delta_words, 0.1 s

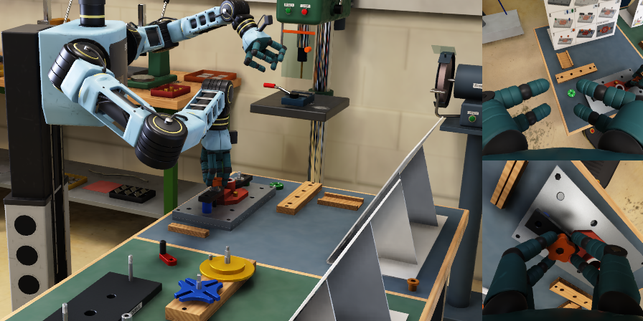R -48 557 1682, 0 100 0, -29 0 96, 17, tips 20 -14 129, 19 19 131, -19 19 130, -19 -18 131. L 105 324 1992, 54 67 -52, -69 0 -72, 29, tips 19 23 109, 19 -23 109, -19 -23 109, -19 22 109. Base. Camera 655, 1 29 96, 100 -3 0

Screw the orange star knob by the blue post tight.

R right 1 up 1 near 3 tipaway 0 open 26t498482502i500509501m500509501r500486500 L near 1 tipaway 0 close 1t500499500i500500500m500500500r500500500 B500500500
